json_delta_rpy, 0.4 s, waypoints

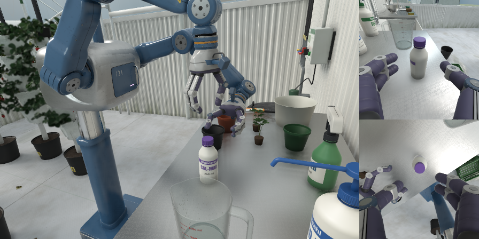R 595 -185 259, 0 -1 -100, -58 -81 1, 56, tips 0 -37 145, 12 36 146, -12 36 147. L 609 -93 145, -17 -95 -28, -98 18 -1, 75, tips 0 46 145, 12 -46 146, -12 -46 147. Camera 760 -716 451, -40 83 -39, 91 40 -8

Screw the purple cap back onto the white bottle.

{"done": true}
